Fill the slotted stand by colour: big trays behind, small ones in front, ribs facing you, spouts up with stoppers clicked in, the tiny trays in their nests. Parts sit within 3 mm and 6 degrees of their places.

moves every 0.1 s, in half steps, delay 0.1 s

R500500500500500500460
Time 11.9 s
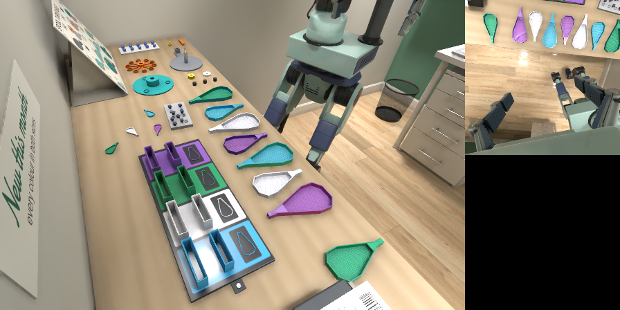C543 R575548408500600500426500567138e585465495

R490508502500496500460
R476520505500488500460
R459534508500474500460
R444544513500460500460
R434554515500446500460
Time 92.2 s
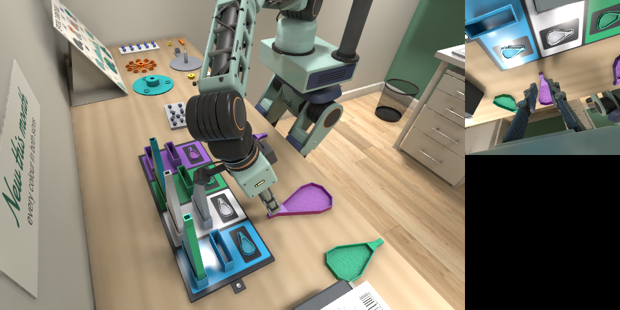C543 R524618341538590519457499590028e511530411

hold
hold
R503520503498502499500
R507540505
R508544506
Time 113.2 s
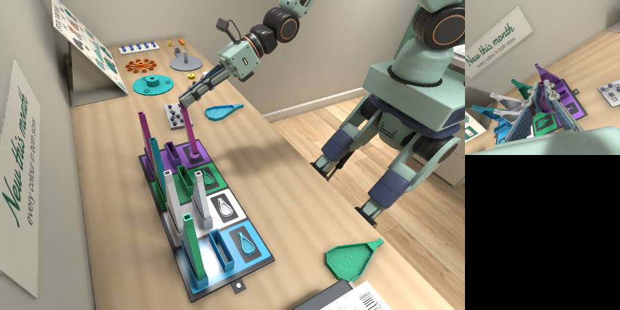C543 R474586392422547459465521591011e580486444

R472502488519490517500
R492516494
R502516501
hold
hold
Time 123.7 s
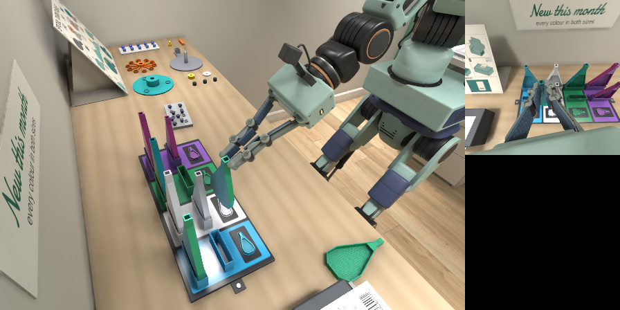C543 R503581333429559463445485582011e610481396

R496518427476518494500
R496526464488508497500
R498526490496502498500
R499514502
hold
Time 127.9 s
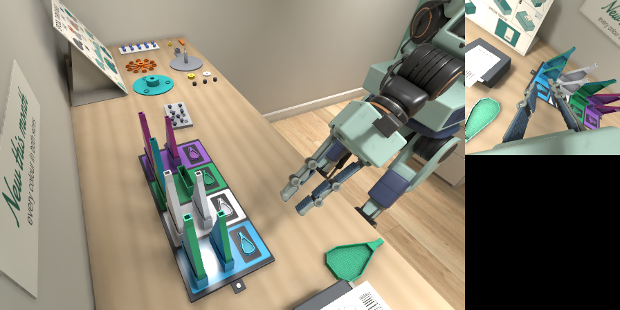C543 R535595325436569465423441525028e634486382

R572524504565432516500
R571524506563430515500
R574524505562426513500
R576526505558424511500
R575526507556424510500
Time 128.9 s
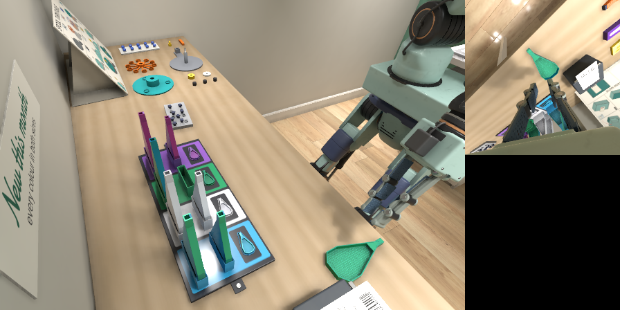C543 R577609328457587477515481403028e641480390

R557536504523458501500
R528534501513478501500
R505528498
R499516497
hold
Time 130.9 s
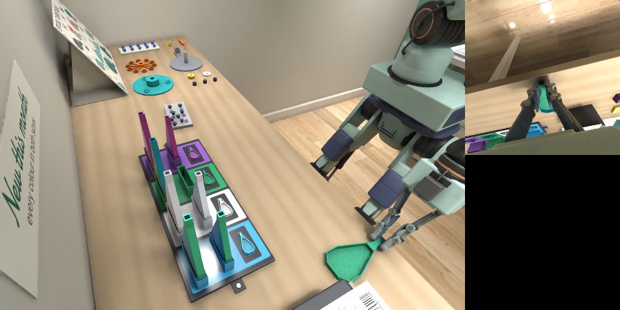C543 R587630327463591480547500412011e641491376

hold
hold
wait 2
R500480500
R495458502
R469448513
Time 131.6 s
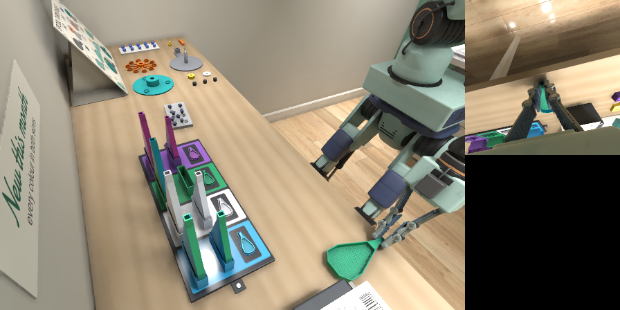C543 R587627327463591480547500412011e641490377

R436450523e447466543
R408452533
R395456539498502499500
R390456541491516501500
R395460539482534501500
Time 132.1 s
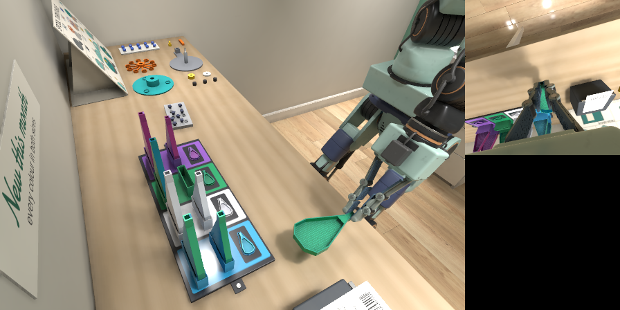C543 R565614335463591480546499411011e625481390

R400462537470554500500
R406464534460568498500
R411466532451576497500
R419470529447578497500
R426472528443576496500
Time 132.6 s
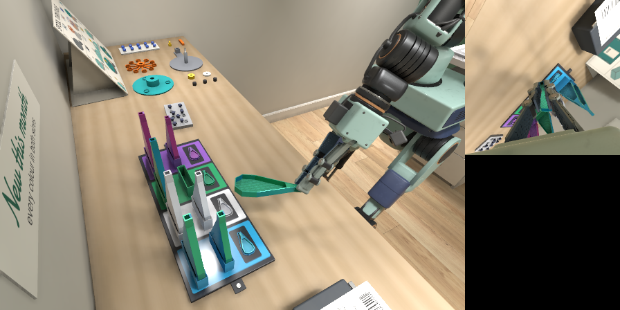C543 R539604344452584474489464407011e619478396

R426472526442574493500
R426474526438574492500
R429476525435570490500
R432474524433568489500e453498530
R431472525429566488500e446498541
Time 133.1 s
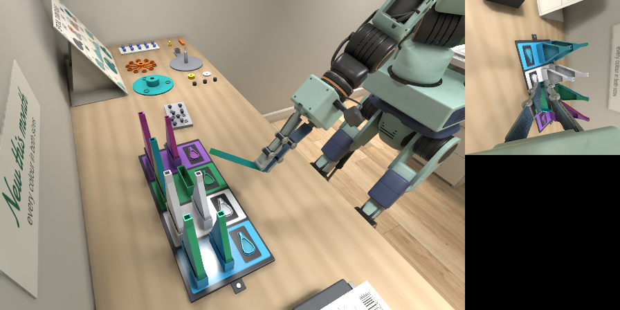C543 R519597351438571467437429469011e615479397

R428472527427562487500
R428474527426558486500
R426472528424556484500
R423472529423552483500
R418470531423546483500
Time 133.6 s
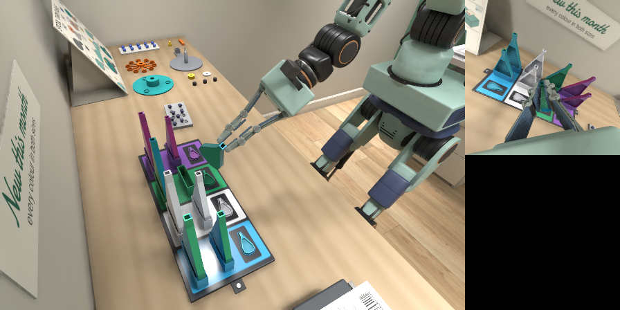C543 R499589358426556462434449555011e599480408

R415470532426542485500
R423476529438532487500
R439488522454522490500
R463506515474512496500
R490520504
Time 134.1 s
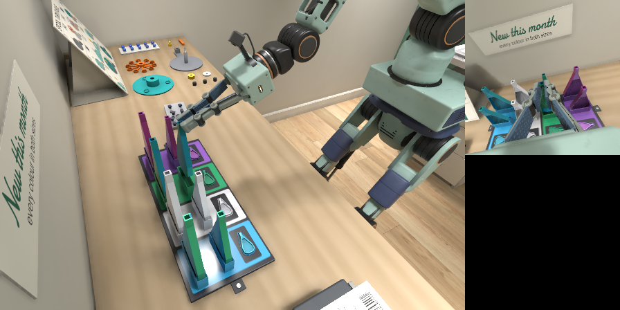C543 R479584366420543458453499589011e584485422

R501516498
hold
hold
hold
R502504501502500496500
R502506501504502495500
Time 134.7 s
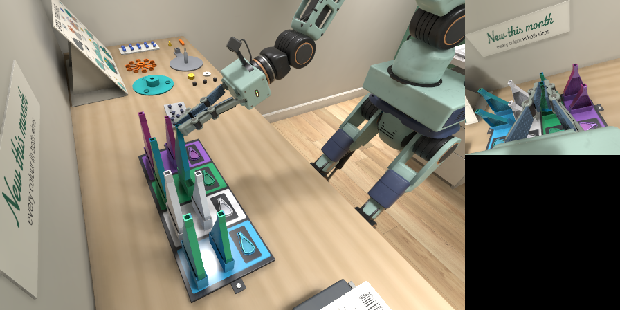C543 R478586366420542458454500589011e581487423

R502510501
R502514501501500498500
R499520502
R499522502
R500526500
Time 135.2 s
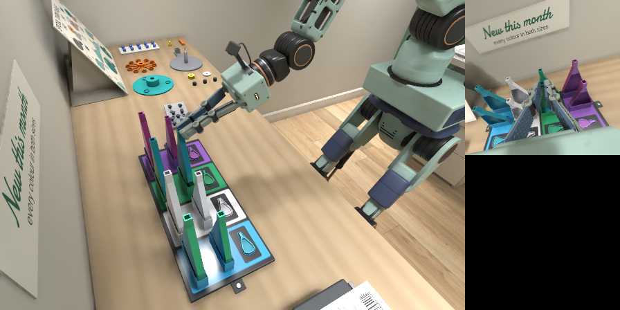C543 R479589366421545459454500589011e580488422

R500526500
R500524500
R500522500
R500516500
R500510500
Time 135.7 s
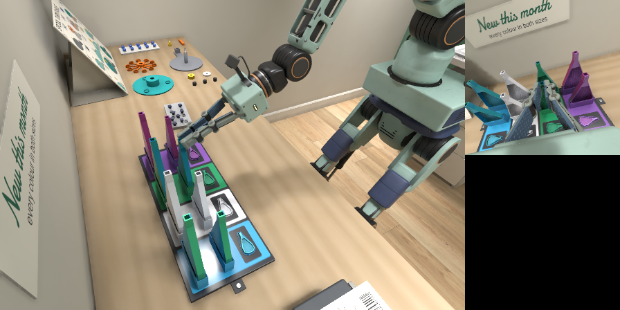C543 R479596366421545459454500589011e577492421

R500504500
hold
hold
R500502500500500500512
hold
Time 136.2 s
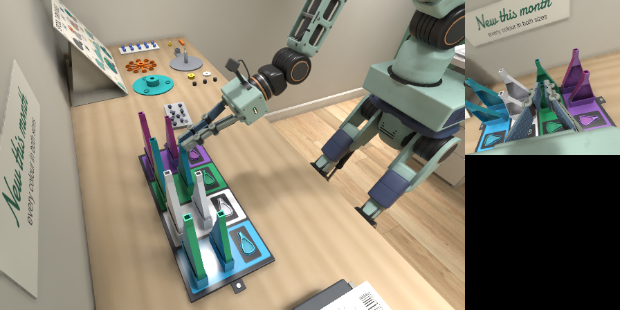C543 R479597366420545459454500589011e576493420

hold
hold
hold
hold
hold
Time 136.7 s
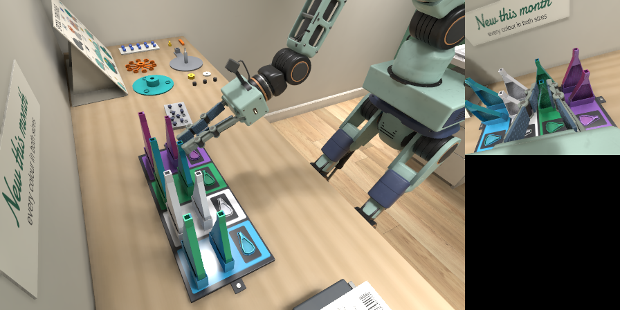C543 R479598366420545459454500589023e576493420

hold
R506490502
R514474508
R525462519503500497500
R531458535506500492500
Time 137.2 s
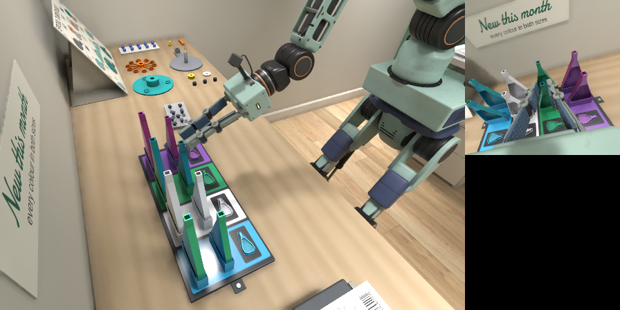C543 R481594367421545459454500589023e578491421

R531474556512498481500
R525502582519496471500
R519524595524496464500
R516532598526496459500
R516532598527496455500
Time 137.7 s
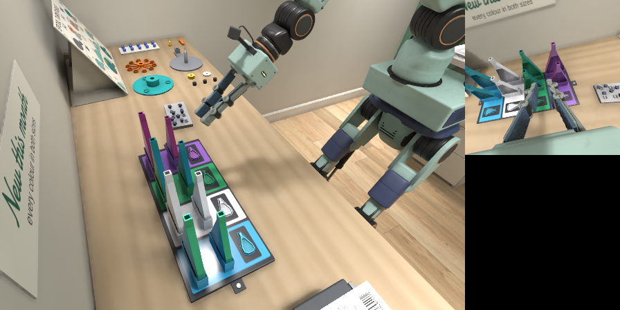C543 R488593386435568467452497587023e588481433

R514532597527494455500
R516532591527492455500
R518532592526492452500
R518532592525494454500
R518534596525494456500
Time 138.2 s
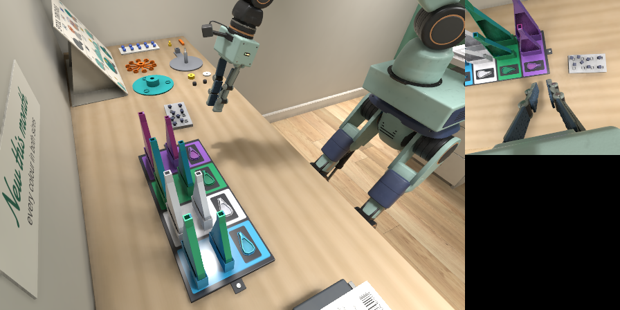C543 R492601413471595485445497583023e581486451

R517532589520494463500
R515528578516496472500
R511520561510498480500
R507514540507498488500
R504508521
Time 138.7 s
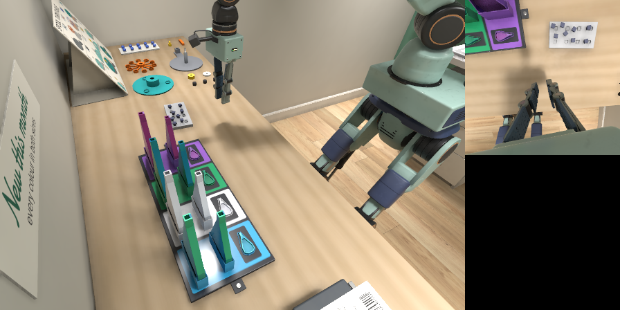C543 R495608434500600499441500581023e571497455

R502502505503500499500
hold
hold
hold
B504499500
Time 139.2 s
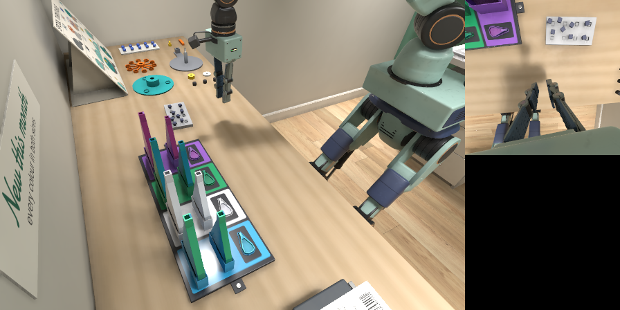C543 R495608435500600500441500580023e571497455

B514497500
B528494500
B542491501
B551488501
B555487500
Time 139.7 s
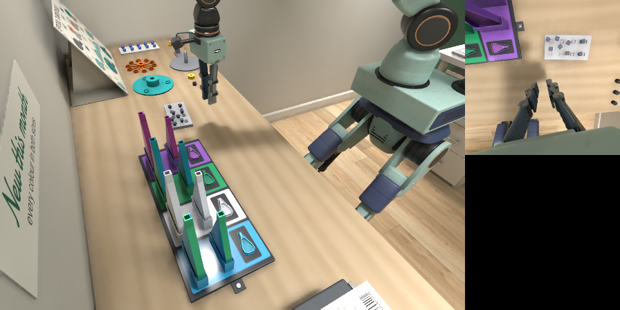C543 R482608431500600500441500580023e560497452

B555488500
B550489501
R500500500 B541491501
B528494500
B513497500
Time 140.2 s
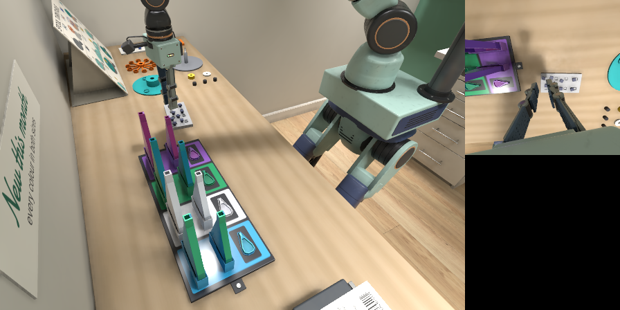C543 R455609424500600500440500580023e532497445

hold
hold
hold
hold
hold
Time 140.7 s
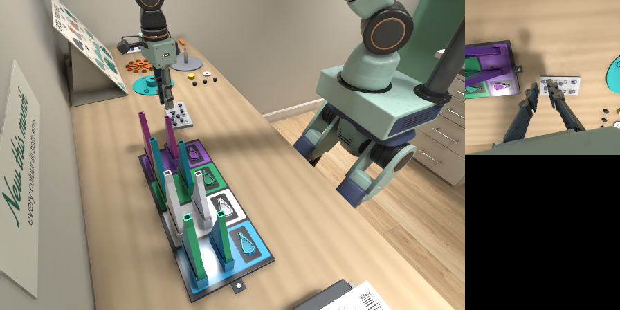C543 R454608424500600500440500580023e529497444

R506502518
R510506539
R512510559
R511514572
R516518587
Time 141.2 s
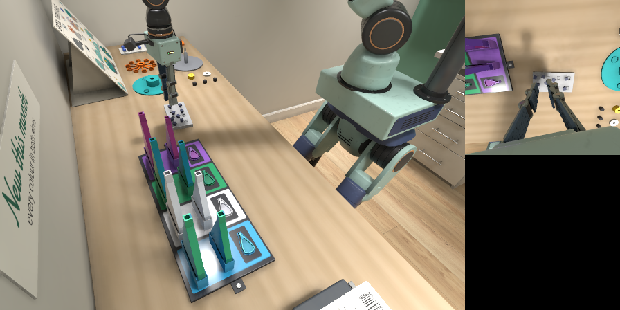C543 R455610433500600500440500580023e530496447

R516520591
R514524575
R510530550
R503530525
R501524507
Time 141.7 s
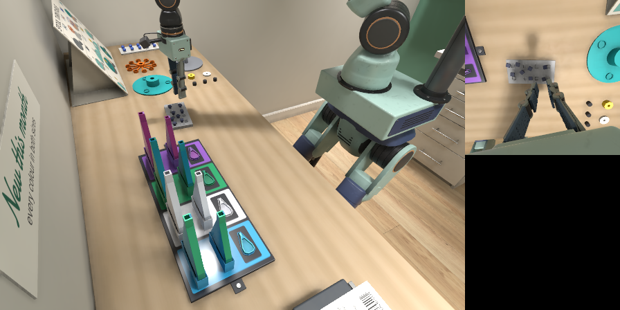C543 R459617452500600500440500580023e532498457

R500512500
hold
hold
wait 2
R499514502497496501500
R498528504497494501500
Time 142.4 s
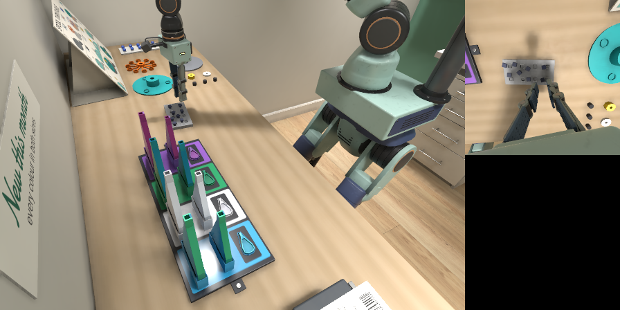C543 R459619452500600500440500580023e531499458

R500532504
R499524502
R500516500
R500512500
hold
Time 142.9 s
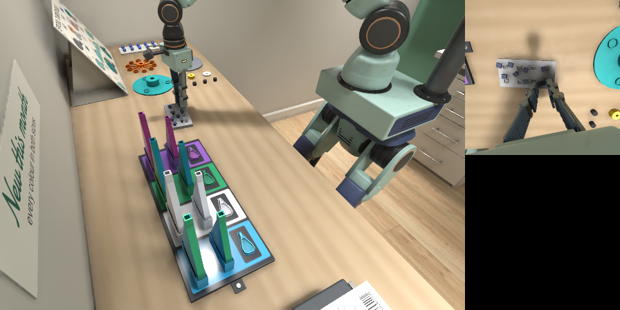C543 R458626453500600499438500579023e529503459

hold
hold
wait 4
R501498498500500500486
hold
R500500500
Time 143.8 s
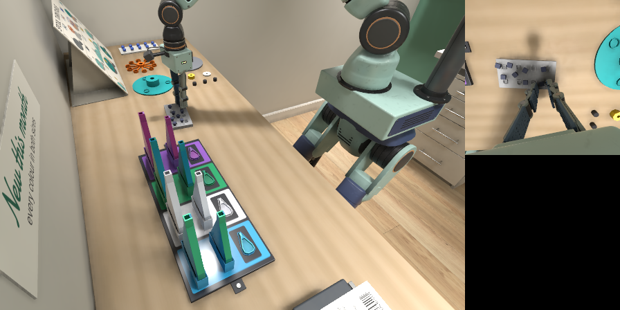C543 R458626453500600499438500579023e529503459

hold
hold
hold
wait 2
R500482500
R501460498
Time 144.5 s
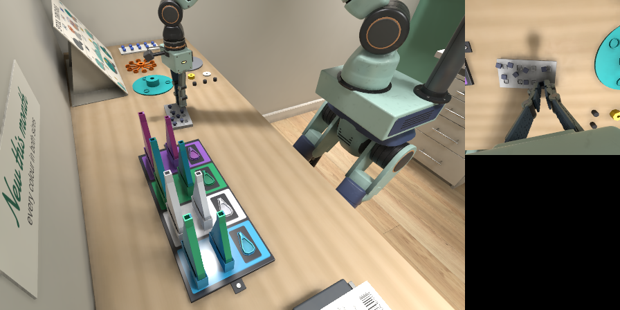C543 R459626453500600499438501579011e529503459

R502442479
R503438456500502500500e521466481
R504438428500506500500
R507440412500508500500
R507442405501508498500
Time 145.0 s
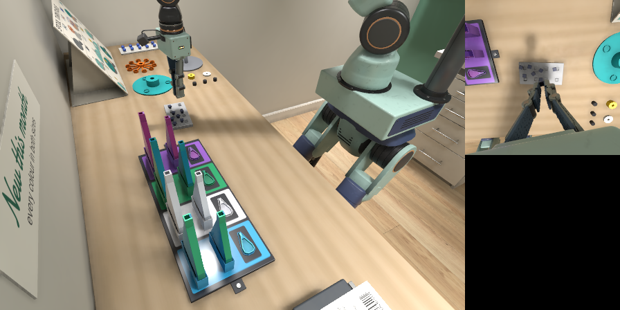C543 R459610441499600499441500580011e534495454

R507442401501508498500
R506444403500510500500
R507442401500510500500
R506444403499510497500
R507446401499508497500
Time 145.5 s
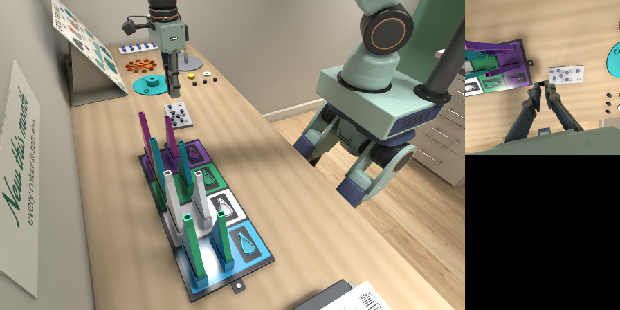C543 R462594414499600500448500585011e538487440

R507446401500508500500e503494462
R505448405500508500500
R504462419
R505480437500502500500
R503502467500502500500
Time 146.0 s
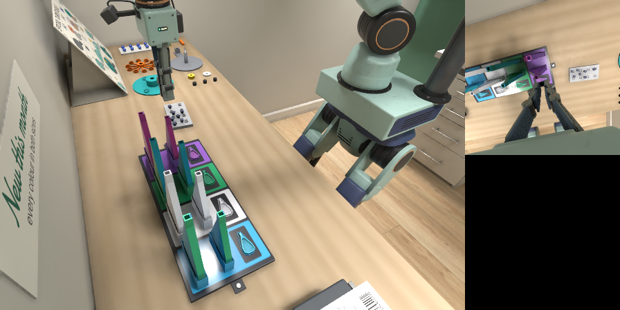C543 R464581390500600500453500588011e539486429

R501516492
R499514502
hold
hold
R500514500494500498500
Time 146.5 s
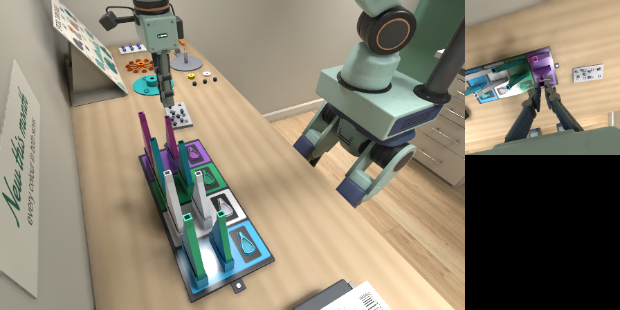C543 R464583387500600500454500589011e538486427

R502526501493500497500
R503528503494500498500
R502522501
R500516500
R498512499
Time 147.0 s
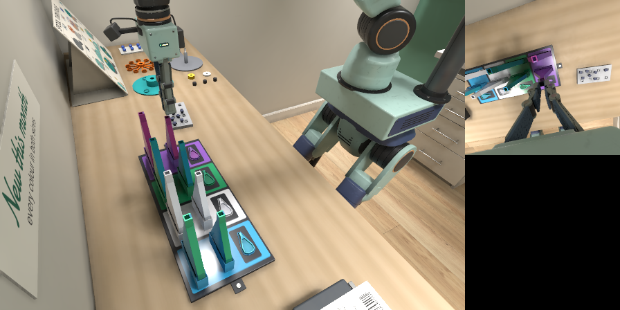C543 R464589388502600496454504589011e536488429

R498508499
R498506499
R498504499
R498504499
R500506500
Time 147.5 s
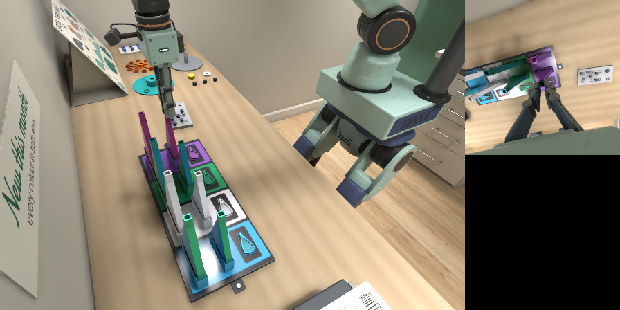C543 R464591387502600497454504589011e535489428

R500508500
hold
hold
hold
R502502501500500500495
R502506501
